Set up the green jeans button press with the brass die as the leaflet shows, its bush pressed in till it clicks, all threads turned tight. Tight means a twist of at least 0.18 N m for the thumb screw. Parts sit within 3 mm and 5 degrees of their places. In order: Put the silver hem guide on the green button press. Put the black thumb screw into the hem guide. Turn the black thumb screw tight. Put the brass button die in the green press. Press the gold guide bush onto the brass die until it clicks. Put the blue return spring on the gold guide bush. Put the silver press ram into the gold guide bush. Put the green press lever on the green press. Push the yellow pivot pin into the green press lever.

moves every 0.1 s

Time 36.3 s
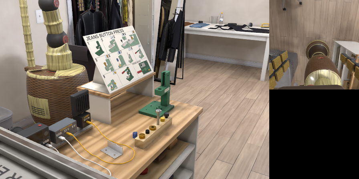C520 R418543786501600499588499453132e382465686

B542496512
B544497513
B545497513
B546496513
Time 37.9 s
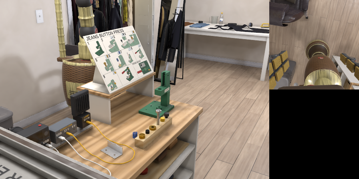C520 R439543858501600499594499467132e418465754

B535497510
B532497509
B529498508
B525498507
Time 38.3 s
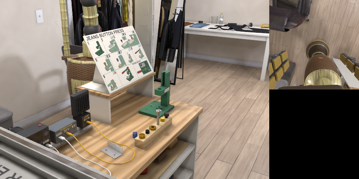C520 R442543871501600499595499470132e423465766

B521498506
B518498505
B514499504
B510499503
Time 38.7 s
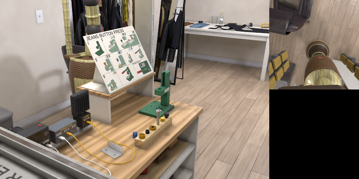C520 R443543878501600499596499471132e426465773

B506499502
hold
B502494502
B505485505
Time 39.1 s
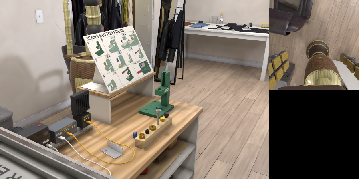C520 R443543878501600500596499472132e428465775

B508476509
B511467512
B514458515
B517451518
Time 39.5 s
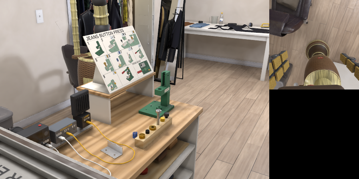C520 R456543880501600499597499475132e442465776

B519445520
B521440522
B522436523
B523434524
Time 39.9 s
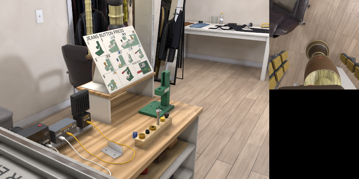C520 R476543883501600500598499482132e467465779

B523433524
B523434524
B522436523
B521439522
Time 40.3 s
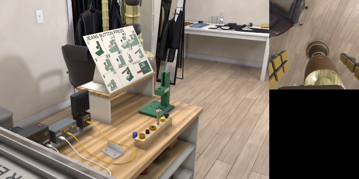C520 R497543888501600500599499488132e496465783

B519444520
B517450518
B515457515
B512466513
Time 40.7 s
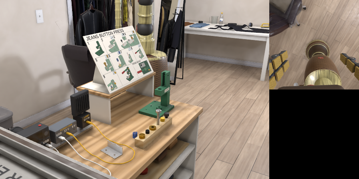C520 R512543893500600500600500494132e518465788

B508475509
B505484506
hold
B499497502
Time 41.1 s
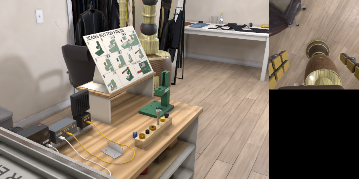C520 R516543894500600500600500495132e525465790

B495495502
B491492505
B488489507
B484485509
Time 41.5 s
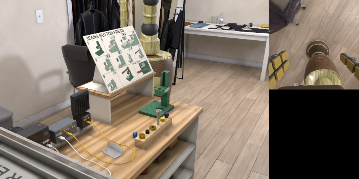C520 R518543889501600500600499497132e528465786

B480481511
B477478513
B474475514
B471472516
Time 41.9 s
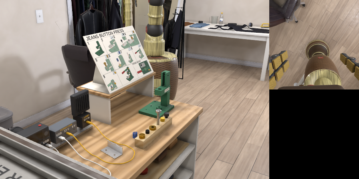C520 R523543879501600500600499501132e537465776

B468469518
B466466519
B464464521
B461462522
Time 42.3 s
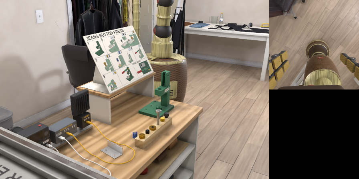C520 R531543863501600500600499506132e550465762

B459460523
B457458524
B456456525
B455455526
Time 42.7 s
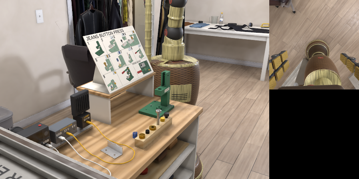C520 R542543844501600500599499514132e569465746

B454454526
B453453527
B453453527
B453453527
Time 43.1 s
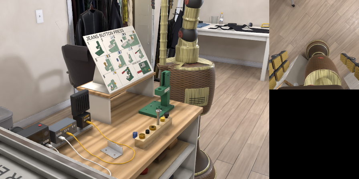C520 R557543825501600500598499521132e590465729

B453453527
B454454526
B455454526
B455455525
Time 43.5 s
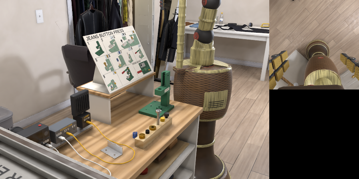C520 R572543807501600500596499529132e613465714

B456457525
B458459524
B460460523
B462462521
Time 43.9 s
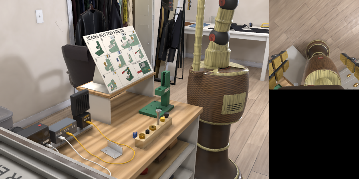C520 R587543792501600500593499536132e635465702

B465465520
B467468519
B469470517
B472473516
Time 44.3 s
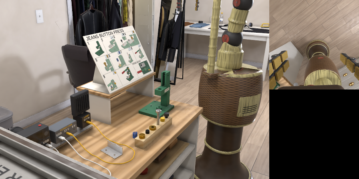C520 R599543781501600500591499541132e652465694

B476476514
B479479512
B482482510
B486486508
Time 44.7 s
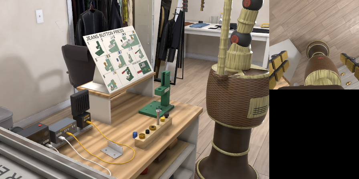C520 R607543775501600500590499544132e664465689

B489490506
B493493504
B496497502
B496500502
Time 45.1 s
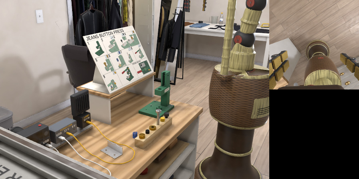C520 R609543773501600500589499545132e668465687

B491504504
B484507507
B475511511
B467514515
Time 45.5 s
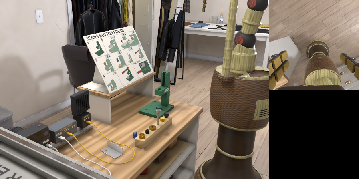C520 R608543762501600500588500547132e669465679

B460517518
B454519520
B448521523
B443523525
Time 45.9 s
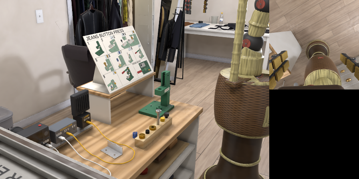C520 R604543736501600500585499552132e671465658

B440525526
B438525527
B436525528
B436526529
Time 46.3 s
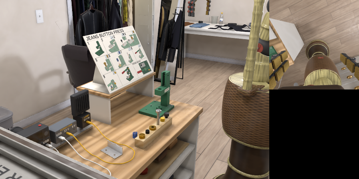C520 R603543702501600500581499559132e675465630

B437526528
B440524526
B443523525
B447521523
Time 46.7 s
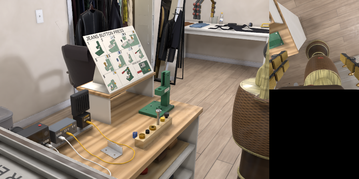C520 R603543669501600500576499565132e681465604

B453519521
B459517518
B466514515
B474511512
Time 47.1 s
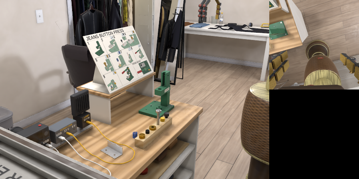C520 R605543648501600501573499569132e686465585

B482508508
B490504504
B497503501
B500505501
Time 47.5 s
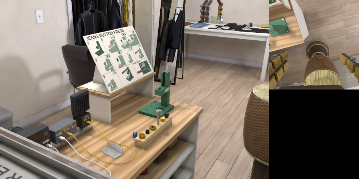C520 R606543643501600500572499570132e688465580

B501510502
B501516503
B501523504
B501528506
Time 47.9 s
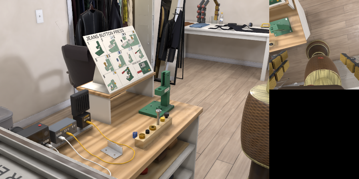C520 R600543637500600500571500570132e684465575

B501534507
B501539507
B501543508
B501547509
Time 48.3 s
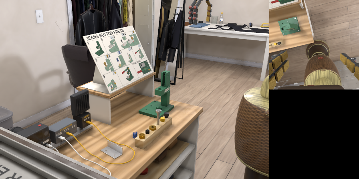C520 R585543623501600500569499572132e672465564

B501552510
B501556511
B501559512
B501561512
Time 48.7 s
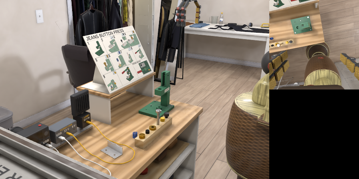C520 R566543603501600500567499574132e655465547

B501563512
B501565513
B501566513
B501567513
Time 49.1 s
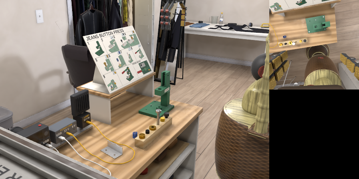C520 R545543579501600500564499577132e636465527

B501567513
B501566513
B501565512
B501564512
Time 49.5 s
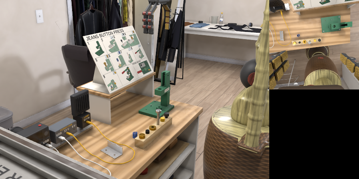C520 R525543554501600500561499579132e618465505

B501562512
B501559512
B501556511
B501552510
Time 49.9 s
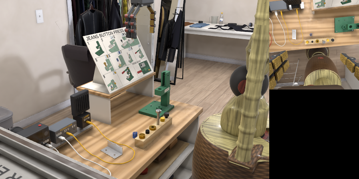C520 R508543531501600500559499581132e602465485

B501548509
B501544509
B501540508
B501535507
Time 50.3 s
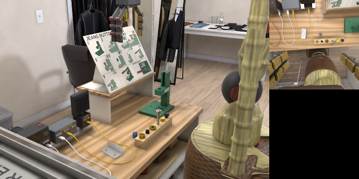C520 R495543514501600500557499582132e590465470

B501529505
B500523504
B500518503
B500513503
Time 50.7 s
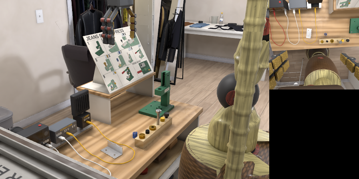C520 R490543506501600500556499583132e584465461

hold
hold
hold
R501510500500501500460
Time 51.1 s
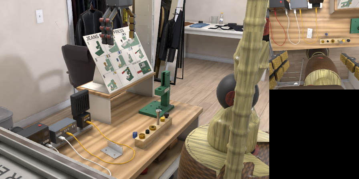C520 R489543505500600500556499583132e583465460

R500523498500501500460
R499537497500501500460
R499545498500502501500
R500549499500502501500
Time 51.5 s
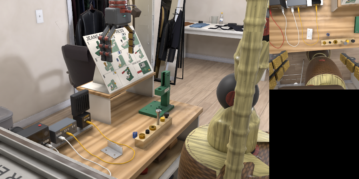C520 R488561504501600500558499582129e581466461

R500550499500502501500
R500550499500502501460
R500550499500503501460
R500550499500503501460
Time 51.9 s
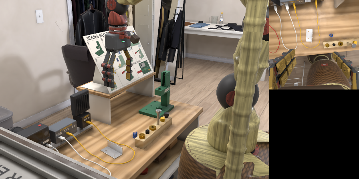C520 R487583504501600500561499579097e574468464

R500550499500502501460
R500550498500502501460
R499550499500502501460
R500551499500502501460
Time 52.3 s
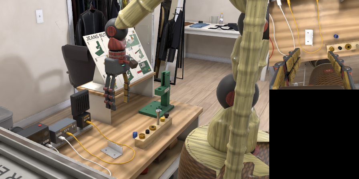C520 R486605503501600500563500578072e564472468

R500550499500503501460
R500550499501503501461
R499549499501502501500
R499546499500502501500
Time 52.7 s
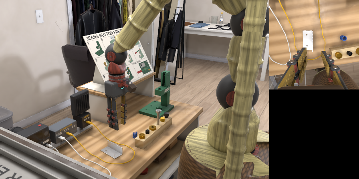C520 R485626502501600500566499575036e551478473

R499541499500502501500
R501530500
R501518500
R501507500
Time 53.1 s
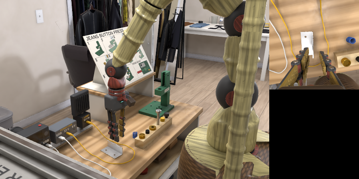C520 R485638502500600500567500574028e543484477

hold
hold
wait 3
R501499500
hold
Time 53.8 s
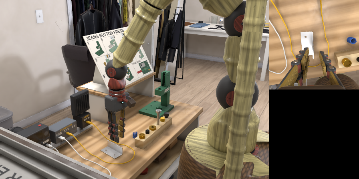C520 R485639502500600500567500574028e542485477

hold
R501498500
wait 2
R501508499500501500500
R500518498
R500522498500501500500
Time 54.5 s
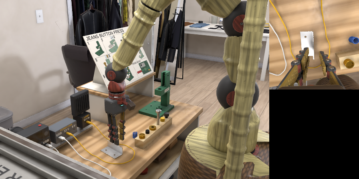C520 R485643501500600500567500574028e539487478

R500519500
R502516500
R503513500
R501507500
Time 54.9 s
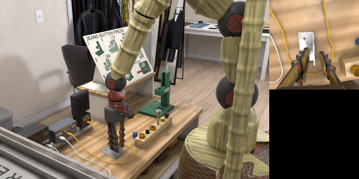C520 R485650501501600500568500573028e534491480

hold
hold
R502498500500500501472
hold
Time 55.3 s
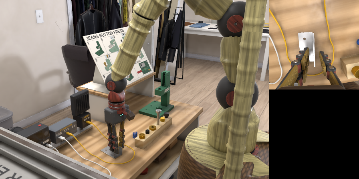C520 R484651501500600500568500573028e534491480

hold
hold
hold
hold
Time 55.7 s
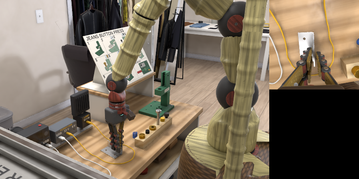C520 R485651501500600500568500573006e534491480

hold
hold
R501498501
hold
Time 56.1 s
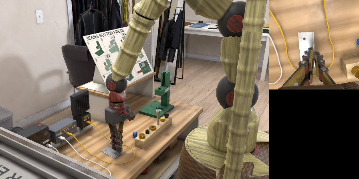C520 R485651501500600500568500573003e534491480

hold
hold
R501488500500501500500
R502478503500502500500
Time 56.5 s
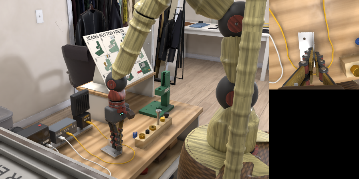C520 R484649501500600500569500573003e535491480

R506474512500507500500
R512478524499514500500
R516484539499521500500
R520489552500525500500
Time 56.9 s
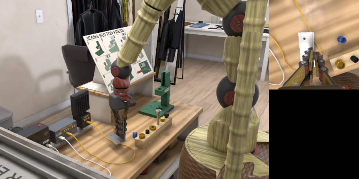C520 R489641514499600499583501555003e542486482

R523494558501527499500
R524496559501528499500
R525497559501528499500
R525497560501528499500
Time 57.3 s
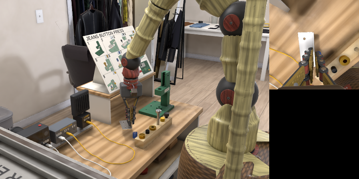C520 R499639539499600499598501518003e546487494

R524497560501528499500
R524498560502527499500
R524499560502527500500
R524500559501528500500
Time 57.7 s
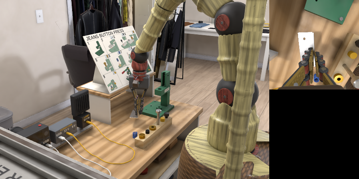C520 R508639564499600499597501477003e549491506

R523500557501527499500
R522501552501524499500
R518502543502519500500
R516503533502513500500
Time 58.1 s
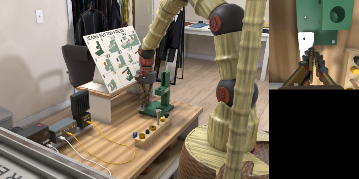C520 R517641585499600499585500448003e552496519

R515504526501506499500
R514504522501502499500
R512504518
R510503513
